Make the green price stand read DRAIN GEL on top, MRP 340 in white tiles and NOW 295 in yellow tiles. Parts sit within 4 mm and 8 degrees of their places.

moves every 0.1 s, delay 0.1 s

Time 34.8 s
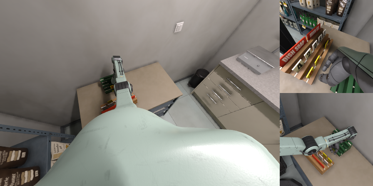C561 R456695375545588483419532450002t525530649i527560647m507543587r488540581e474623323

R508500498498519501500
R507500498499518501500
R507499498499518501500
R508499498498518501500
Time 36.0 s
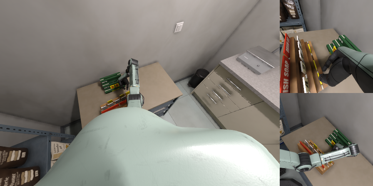C561 R464694372511587452408527527002t525530649i527560647m507543587r488540581e492640310

R507500498498519501500
R507500497498519501500
R507500497499518501500
R507500497499518501500
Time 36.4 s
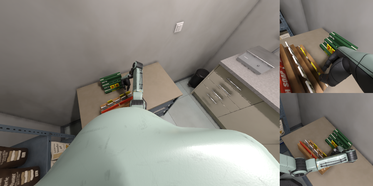C561 R467694370493586449420526554002t525530649i527560647m507543587r488540581e497647301

R507500498498518501500
R507500498498518501500
R506501498498517501500
R506502497498516501500
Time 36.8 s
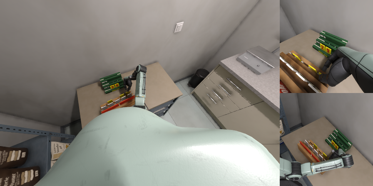C561 R469694370480585451436526572002t525530649i527560647m507543587r488540581e498651295

R503503498499510500500
R501503499500504500500
hold
R500501500500501500500
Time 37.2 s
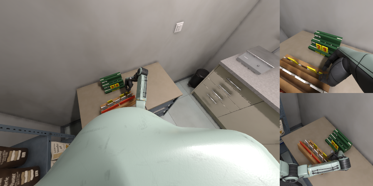C561 R470695369473584453445527579002t525530649i527560647m507543587r488540581e499653290

hold
hold
hold
R500512500
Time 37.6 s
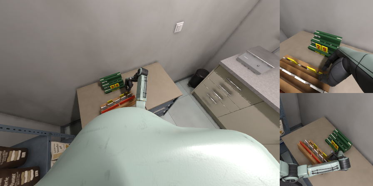C561 R469695369473584453446527579002t525530649i527560647m507543587r488540581e499654289

R501523500
R501524499
R501518500
R500510499
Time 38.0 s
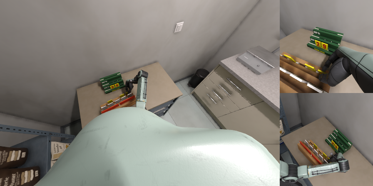C561 R470704369473584452445527579002t525530649i527560647m507543587r488540581e499654288

R500503499
hold
Rt499500500
Rt499506499i500497498
Rt499506500
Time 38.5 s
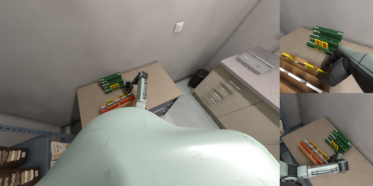C561 R470705369473584453446527579002t525531649i527560647m507543587r488540581e499654288

Rt500505500i500497498
Ri500497498
Rt501503500i500495498
Rt501504500i500496498
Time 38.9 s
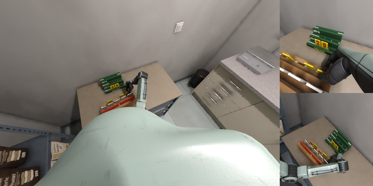C561 R470705369473584453446527579000t524535649i527557645m507543587r488540581e499654288

hold
hold
Rt502503499
hold
hold
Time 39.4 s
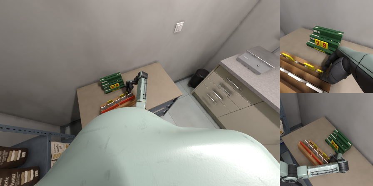C561 R470705369473584453446527579000t524536650i527556644m507543587r488540581e499654288

R500490500
R499481500500499500500
R498483501501492500500
R496491503501486499500
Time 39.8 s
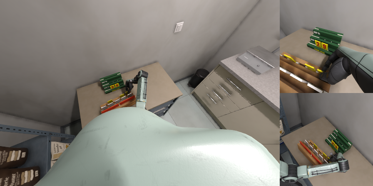C561 R470701369473584453445527579000t525536649i527556644m507543587r488540581e499654288

R495496504501482499500
R495498503500481499500
R495498503500481499500
R495498503501481499500
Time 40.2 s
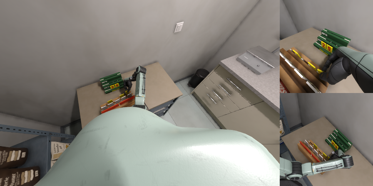C561 R468699370488585448425527561000t525536649i527556644m507543587r488540581e498648299

R495498502501481499500
R495498502501482499500
R495498503502482499500
R495499503502481498500
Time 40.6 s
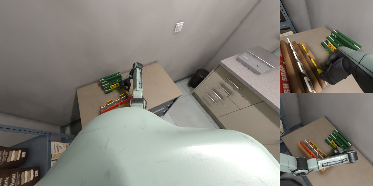C561 R467698371503586448413527541000t525536649i527556644m507543587r488540581e495643306

R495499502501481498500
R495499502501481499500
R495499503501482499500
R495499503501482498500
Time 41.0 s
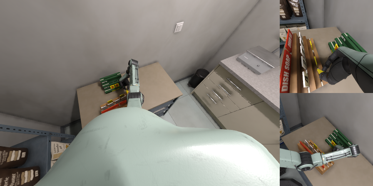C561 R466698372519586453405528514000t525536649i527556644m507543587r488540581e491637313

R495499502501481498500
R494499502501481499500
R494499502501482499500
R495499502501481498500
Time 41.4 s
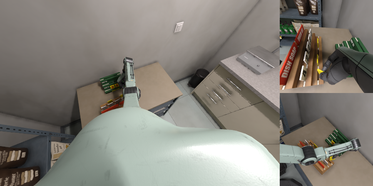C561 R464697374533586462406531488000t525536649i527556644m507543587r488540581e486630319

R495499502501481498500
R495499503501481499500
R495499502501481499500
R495499502501482498500
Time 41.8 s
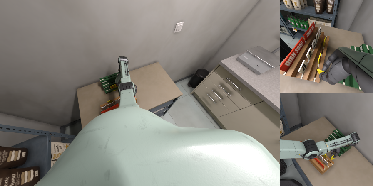C561 R462697375544586474414533462000t525536649i527556644m507543587r488540581e479624324

R495499502501482498500
R495499503501481498500
R495500503501481499500
R495499503501481499500
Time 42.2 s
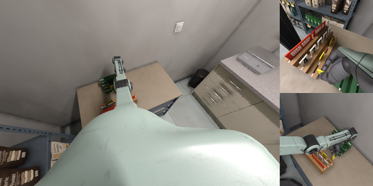C561 R461697377552585490429536439000t525536649i527556644m507543587r488540581e473620325

R496500502501481498500
R496499503501482498500
R495500503501482498500
R495500503501481498500
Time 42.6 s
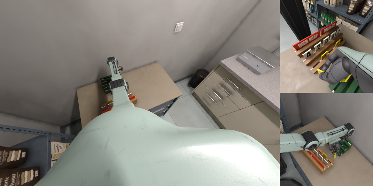C561 R459697379554584506450538422000t525536649i527556644m507543587r488540581e468619324

R495500503501481498500
R496499503501482498500
R496499504501481498500
R496500504500481498500
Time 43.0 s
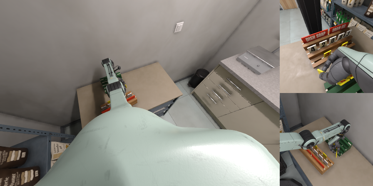C561 R457696382552582525478540411000t525536649i527556644m507543587r488540581e463623319

R495500505500482498500
R495499506501482498500
R496500505501481498500
R496500505500481498500
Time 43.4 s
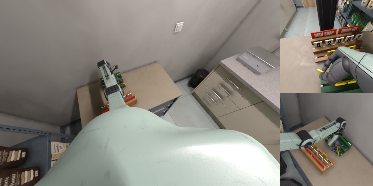C561 R454696384546581537502541409000t525536649i527556644m507543587r488540581e461625316

R495500506500481498500
R495501507500481498500
R496502507500482498500
R496503506500485498500
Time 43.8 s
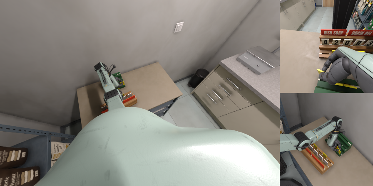C561 R452697388535580549529540413000t525536649i527556644m507543587r488540581e459630311

R497503505500490499500
R498502502500495500500
hold
R500501500
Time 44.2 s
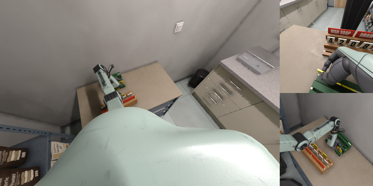C561 R450698390528580554543539419000t525536649i527556644m507543587r488540581e459632309

hold
hold
hold
R499504501500498499500
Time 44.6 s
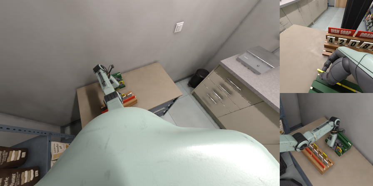C561 R450698390528580554543540419000t525536649i527556644m507543587r488540581e459632309

R498508502501497499500
R498508501501498499500
R499506500500499500500
R499505500
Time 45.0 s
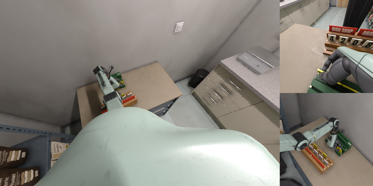C561 R450701390527579555546539421000t525536649i527556644m507543587r488540581e458632309

R499506501
R499506502
R499505503
R499505503
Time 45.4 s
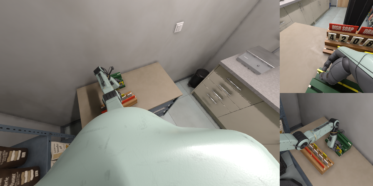C561 R449704391527579555546540421000t525536649i527556644m507543587r488540581e457629311

R499505502
R499504502
R499503501
hold
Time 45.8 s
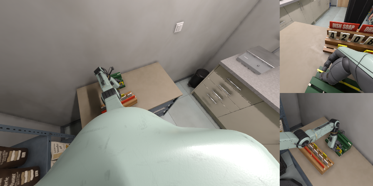C561 R449706392527579555546539421000t525536649i527556644m507543587r488540581e456627312

hold
hold
Rt501493500i500502502
Rt502493500
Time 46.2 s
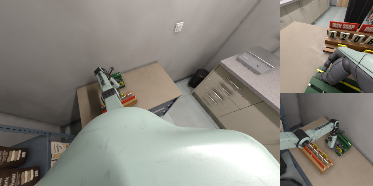C561 R449706392527579555546540421000t525535649i527556644m507543587r488540581e456627312

Rt503492500i500503502
Rt500496500i500503501
Rt498501500i500502501
hold
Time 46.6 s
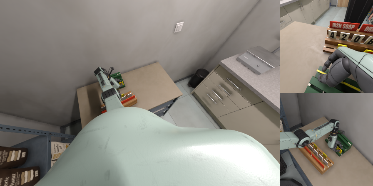C561 R449706392527579555546539421005t527527650i527559646m507543587r488540581e456627312

Rt498503499
hold
Rt499501500
hold
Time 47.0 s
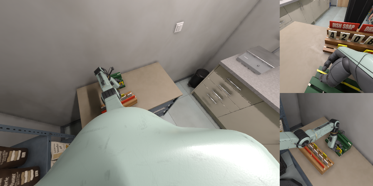C561 R449706392527579555546540421002t525530649i527560647m507543587r488540581e456627312

hold
hold
R500489500500501500500
R499480499500503500500
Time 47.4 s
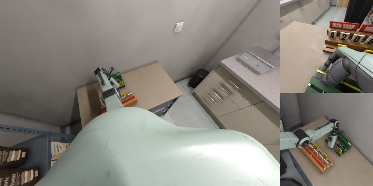C561 R449705392527579555546539421002t524530649i527560647m507543587r488540581e456627312

R496483495501510501500
R493492492502516502500
R492496490501518503500
R492498490501519503500
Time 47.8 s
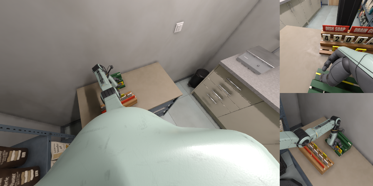C561 R447699389534579551531542415002t524530649i527560647m507543587r488540581e456626313

R493498491501519503500
R494498490501518503500
R494498490501518503500
R493499490501519503500
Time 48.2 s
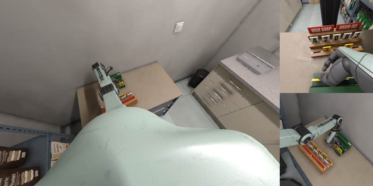C561 R444699384544580542504544411002t524530649i527560647m507543587r488540581e454621316

R493499490501519503500
R493499490501519503500
R494499490500518503500
R494499490500518503500
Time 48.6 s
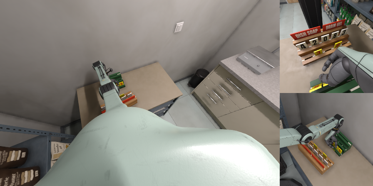C561 R441698379551581529477546414002t524530649i527560647m507543587r488540581e455620318

R494499490501519503500
R494499489501519502500
R494498490501518502500
R494499490501518503500
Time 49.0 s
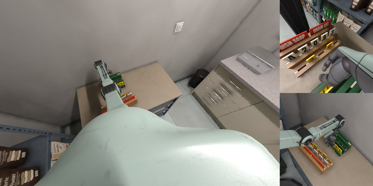C561 R439698374555582515452546425002t524530649i527560647m507543587r488540581e457622317

R494499489501519503500
R494499489501519502500
R494498489501519502500
R495498488501518502500
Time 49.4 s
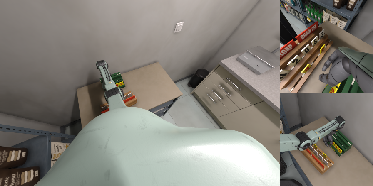C561 R436697369554584501431545443002t524530649i527560647m507543587r488540581e461628314

R495498488501518502500
R495498488501519502500
R495498488501519502500
R496498487501518502500
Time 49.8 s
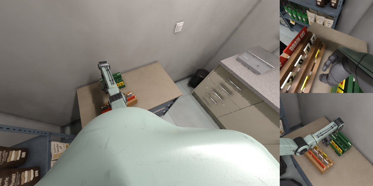C561 R433696362549586486415543469002t524530649i527560647m507543587r488540581e466637307

R495497487501518503500
R495497487501519502500
R495497486501519502500
R496496486501519502500
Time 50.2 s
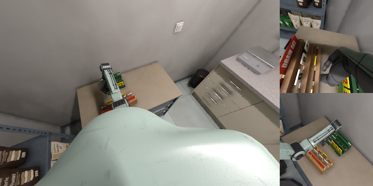C561 R431695357542588476409541491002t524530649i527560647m507543587r488540581e470642301

R496496486501518502500
R496496486500518502500
R496496485500519502500
R496496484501519502500
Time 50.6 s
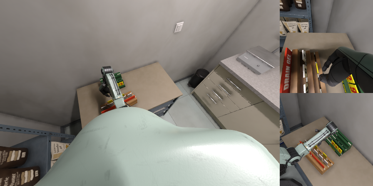C561 R428693350531589467409538518002t524530649i527560647m507543587r488540581e474649293

R495495484501518502500
R495495483501518502500
R496495483501519502500
R496494482501519502500
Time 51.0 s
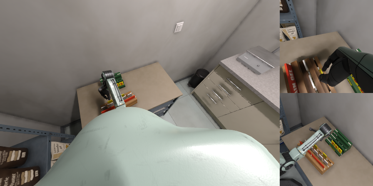C561 R426691343517591462417534544002t524530649i527560647m507543587r488540581e478655283

R496494482501518502500
R496494481501518502500
R496493481501518502500
R496493480501518502500
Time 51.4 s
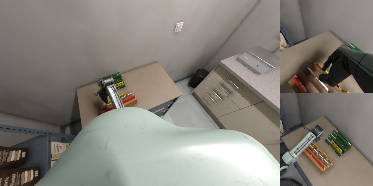C561 R423688334503592461432531566002t524530649i527560647m507543587r488540581e482659271

R496494481501517502500
R497496482500515502500
R498498488500510501500
R499500495500504500500
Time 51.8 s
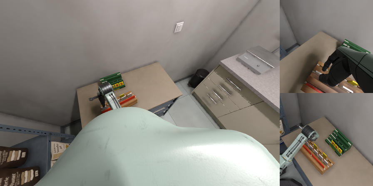C561 R421686327491593463449528582002t524530649i527560647m507543587r488540581e486662261

R499501499
R499502500499500500500
R500501500
hold
